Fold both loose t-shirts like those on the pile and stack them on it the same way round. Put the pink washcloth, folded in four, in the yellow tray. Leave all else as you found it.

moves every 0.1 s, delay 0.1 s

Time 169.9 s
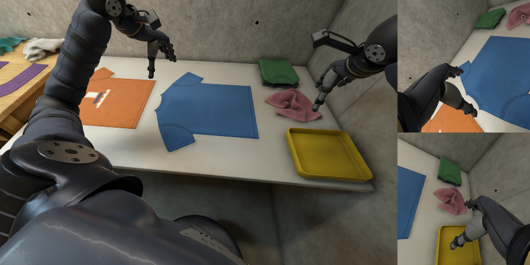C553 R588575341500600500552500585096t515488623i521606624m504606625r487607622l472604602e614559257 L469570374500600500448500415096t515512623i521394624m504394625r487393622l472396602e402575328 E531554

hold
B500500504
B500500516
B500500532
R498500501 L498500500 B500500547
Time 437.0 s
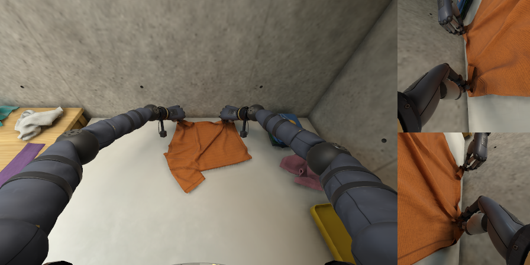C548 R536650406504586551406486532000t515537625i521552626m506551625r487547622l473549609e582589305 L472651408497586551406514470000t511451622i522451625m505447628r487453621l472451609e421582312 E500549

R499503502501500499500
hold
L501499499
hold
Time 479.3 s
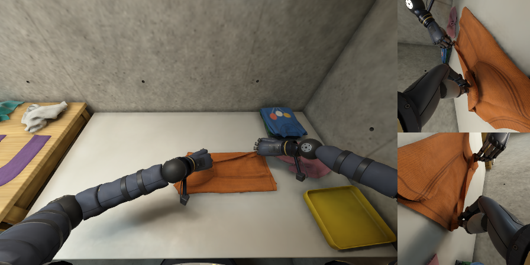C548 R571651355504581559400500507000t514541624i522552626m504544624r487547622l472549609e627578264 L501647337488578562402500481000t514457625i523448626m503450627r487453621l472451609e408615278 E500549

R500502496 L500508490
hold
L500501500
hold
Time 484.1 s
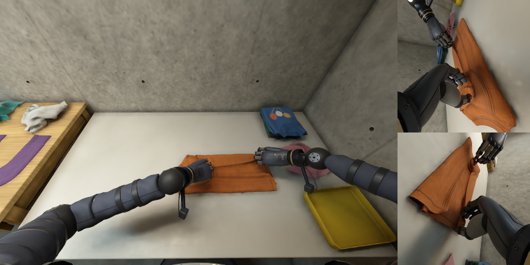C548 R573651343504587550400500507028t515525625i521568625m504568625r488569622l473571609e630573259 L499647327489587549402500479032t515476625i521430625m504430625r487429622l472427609e405614277 E500549

R498481503486501501500 L492483511487498497500
R498479503485501501500 L491481513485497497500
R498476504484501501500 L491479516484497496500
R499479503486501501500 L492482515486498496500
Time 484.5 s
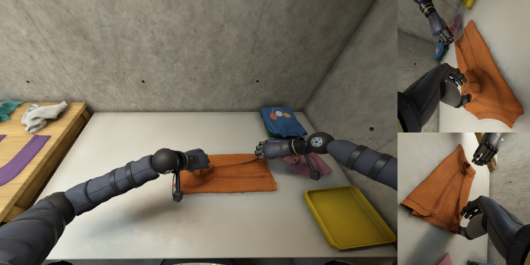C548 R573643344502595531400500508028t515525625i521568625m504568625r488569622l473571609e629571264 L495640332492595530403500476032t515476625i521430625m504430625r487429622l472427609e403607285 E500549

R499488502492500501500 L495490508492499498500
hold
L500499499
hold
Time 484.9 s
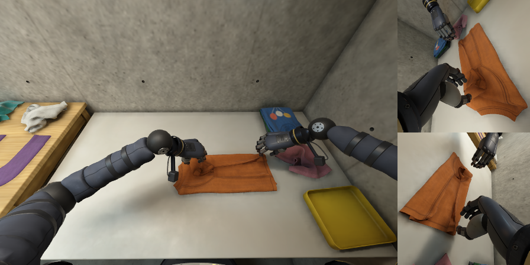C548 R572639344502598521400500509028t515525625i521568625m504568625r488569622l473571609e629571267 L494636334494598520403500474032t515476625i521430625m504430625r487429622l472427609e403605287 E500549

hold
hold
hold
R500500500
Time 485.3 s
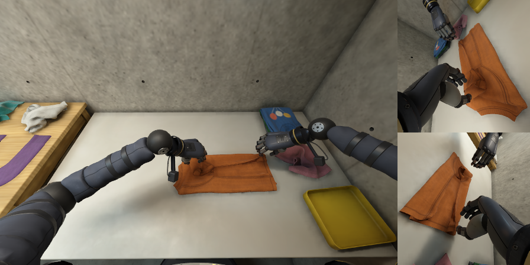C548 R572639344502598521400500509028t515525625i521568625m504568625r488569622l473571609e628571267 L494636334494598520403500474032t515476625i521430625m504430625r487429622l472427609e403605287 E500549

hold
hold
R497506513499500500500e494503512 L509506511498504499500t500501500i500499500m500499500r500499500l500499500
R494511525498499501500e486509525 L518513522496508499500
R493513528498499501500 L521516525496509499500m500499500
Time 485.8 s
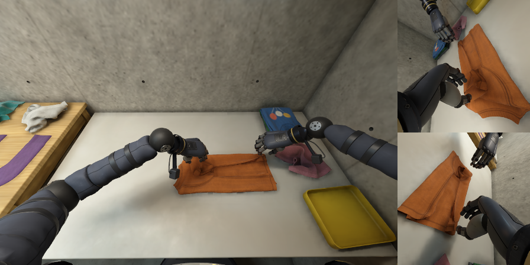C548 R571641350501598520400499508028t515525625i521568625m504568625r488569622l473571609e626573273 L498639339496598518402500480033t515477625i521429625m504429625r487428622l472427609e407605291 E500549

R495514523498499501500 L518515522497508499500
R496513516 L513514514498507499500
R497513509 L508515507499506499500
R499515504500500500500 L505517504500505500500
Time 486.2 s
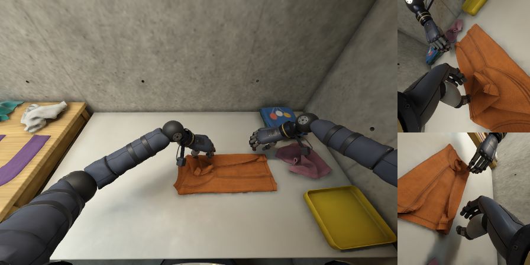C548 R569647357500598518400498507028t515525625i521568625m504568625r488569622l473571609e620578279 L504645345499599514400500491033t515477625i521429625m504429625r487428622l472427609e415605295 E500549

R500518502 L502519502500505500500
R500517500 L501517500500504500500
R500512499 L501513499500502500500
R500506498 L500507496
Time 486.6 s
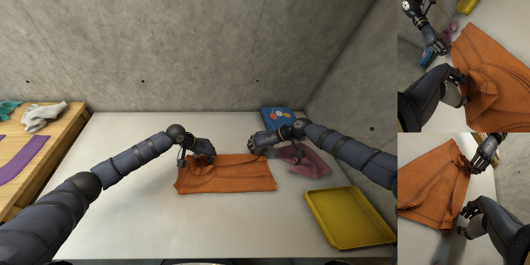C548 R569654357499598517400498507028t515525625i521568625m504568625r488569622l473571609e618581280 L505652345499599514400500496034t515477625i521429625m504429625r487428622l472427609e417606294 E500549

R500502496 L499503493
R501500493 L498500488501500500500
R502500490 L498499483
R502500487 L498499479502500500500
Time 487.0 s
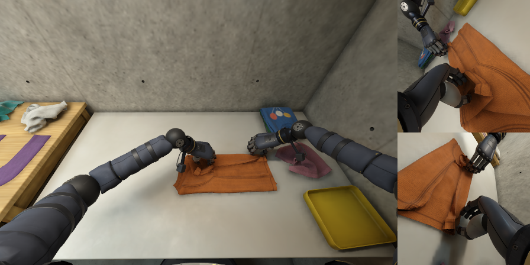C548 R570654354499598517400498507028t515525625i521568625m504568625r488569622l473571609e619581278 L504653341499599515400500496034t515477625i521429625m504429625r487428622l472427609e415608292 E500549

R502500484 L498500476502500500500
R503500483 L497500474502500500500
R503500483 L497501473502500500500
R502500482 L497500473
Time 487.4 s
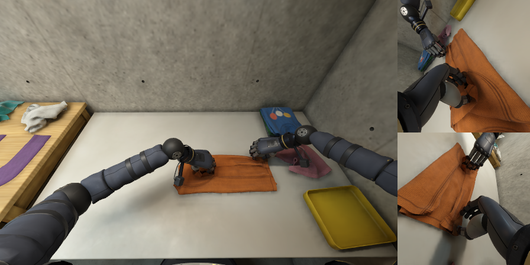C548 R571654348500598518400498507028t515525625i521568625m504568625r488569622l473571609e623579273 L503653330499598518400500496034t515477625i521429625m504429625r487428622l472427609e409610286 E500549

R502500482 L498500475501500500500
R503500483e508492490 L498500478502501500500
R502500484 L498500481e492500492
R501500487 L498500486
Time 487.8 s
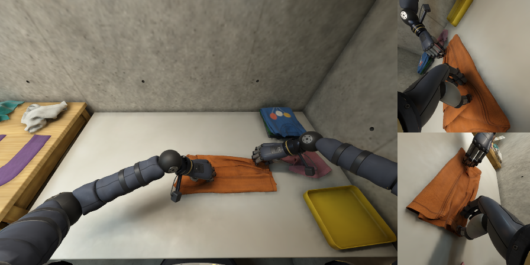C548 R572655340500598518400498507028t515525625i521568625m504568625r488569622l473571609e626576268 L502653320499598520400500497034t515477625i521429625m504429625r487428622l472427609e405612281 E500549

R501499489 L499499492
R499495492499500500500 L501492500499500501500
R498490494498500500500 L504485506497499503500
R496487495498500500500 L505480512496499504500
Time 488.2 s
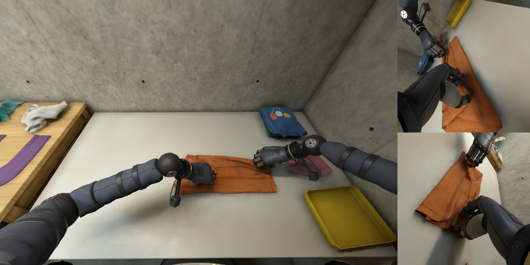C548 R571652336500599516400498507028t515525625i521568625m504568625r488569622l473571609e628574265 L502650319498598519400498497034t515477625i521429625m504429625r487428622l472427609e406611283 E500549

R494487495498500500500 L506481516494500504500
R494490494497500500500 L505488519494500503500
R495495493497500500500 L503496522495501502500
R495497492497500500500 L502500526496501502500
